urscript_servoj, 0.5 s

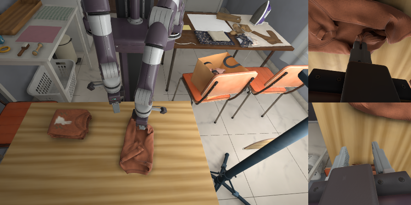R joints -15 33 30 96 0 21 -85, 423 -94 908, 0 0 -100, 99 17 0, 51. L joints -19 50 41 53 0 36 -82, 505 32 847, 1 -1 -100, -98 19 -1, 3. Torso joints 778. Base. Camera 900 8 1528, -62 11 -78, 7 99 8
servoj([-0.2576, 0.5839, 0.5227, 1.6735, 0.0016, 0.3598, -1.4876]) # right
rq_move(118) # right
servoj([-0.3387, 0.8652, 0.7117, 0.9278, 0.0047, 0.6270, -1.4243]) # left
rq_move(247) # left
set_torso([0.778])
set_base([0.000, 0.000, 0.0000])

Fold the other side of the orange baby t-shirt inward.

servoj([-0.3099, 0.6676, 0.7985, 1.0954, -0.0004, 0.5768, -1.7619]) # left
rq_move(252) # left
